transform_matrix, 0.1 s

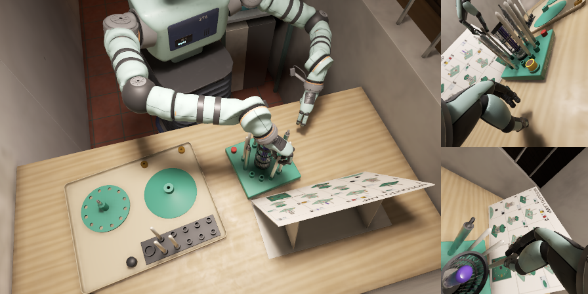R 647 10 189, 0 0 -100, 85 53 0, 3, tips 12 30 104, 20 45 105, 5 46 105. L 509 223 63, 0 0 -100, -77 64 0, 30, tips 12 -18 105, 20 -61 106, 5 -61 105. Base. Camera 905 -325 1000, -41 22 -89, 49 87 -1
right matrix: -0.530 0.848 0.002 0.647 0.848 0.530 0.000 0.010 -0.001 0.002 -1.000 0.189; gripper: 0.003; thumb: 0.012 0.030 0.104; index: 0.020 0.045 0.105; middle: 0.005 0.046 0.105
left matrix: -0.642 -0.767 0.003 0.509 -0.767 0.642 -0.003 0.223 0.001 -0.004 -1.000 0.063; gripper: 0.030; thumb: 0.012 -0.018 0.105; index: 0.020 -0.061 0.106; middle: 0.005 -0.061 0.105
base: 0.000 0.000 0.000

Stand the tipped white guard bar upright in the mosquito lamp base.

right matrix: -0.530 0.848 0.002 0.646 0.848 0.530 0.000 0.010 -0.001 0.002 -1.000 0.183; gripper: 0.000; thumb: 0.013 0.039 0.101; index: 0.019 0.042 0.103; middle: 0.005 0.042 0.103
left matrix: -0.642 -0.767 0.003 0.509 -0.767 0.642 -0.003 0.223 0.000 -0.004 -1.000 0.063
